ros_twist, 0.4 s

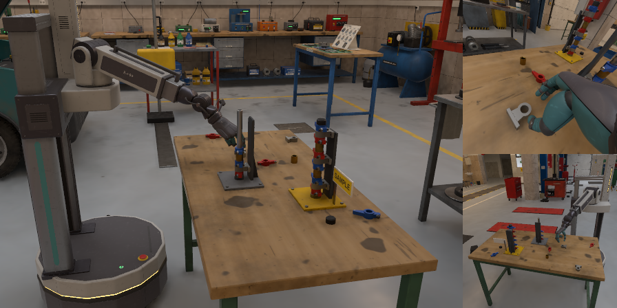R 614 -287 61, 36 22 -91, 50 -86 -1, 44, tips 15 18 121, 24 77 123, 6 78 123, -9 31 78, -18 32 70. Base. Camera 200 -1929 637, 22 91 -34, 97 -23 0

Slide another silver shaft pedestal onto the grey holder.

twist: {linear: {x: 0.004, y: -0.049, z: -0.004}, angular: {x: 0.00, y: -0.03, z: 1.07}}
gripper: {position: 0.044}
thumb: {thumb_x: 0.000, thumb_y: 0.000, thumb_z: 0.000}
index: {index_x: 0.000, index_y: 0.000, index_z: 0.000}
middle: {middle_x: 0.000, middle_y: 0.000, middle_z: 0.000}
ring: {ring_x: 0.000, ring_y: 0.000, ring_z: 0.000}
little: {little_x: 0.000, little_y: 0.000, little_z: 0.000}
cmd_vel: {linear: {x: 0.000, y: 0.000}, angular: {z: 0.000}}
